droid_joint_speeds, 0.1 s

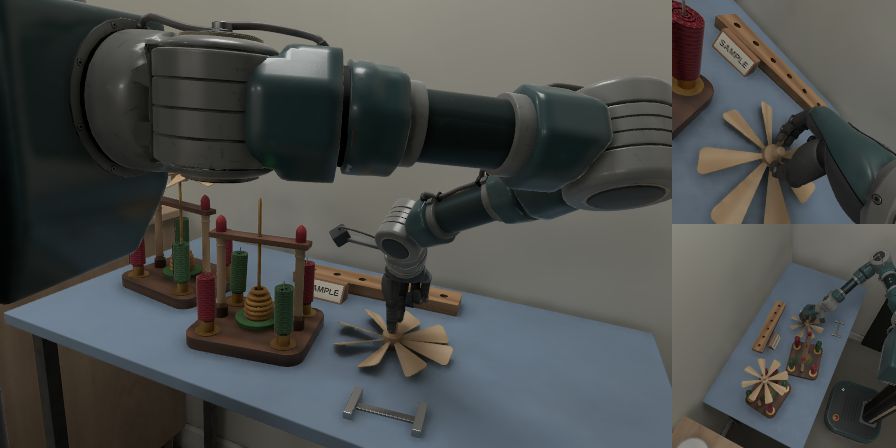R joints 88 66 -121 115 32 -43 75, 499 -237 853, 0 0 -100, 100 9 0, 30, tips 15 24 124, 24 69 125, 7 69 125, -10 40 66, -21 39 60. Torso joints 723. Base. Camera -276 -384 1248, 91 31 -28, 34 -94 6

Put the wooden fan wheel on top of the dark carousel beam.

[-0.04, -0.01, 0.00, -0.03, -0.04, 0.02, 0.03, 0.69, 0.000, 0.000, 0.000, 0.000, 0.000, 0.000, 0.000, 0.000, 0.000, 0.000, 0.000, 0.000, 0.000, 0.000, 0.000, 0.000, 0.000, 0.000, 0.00]
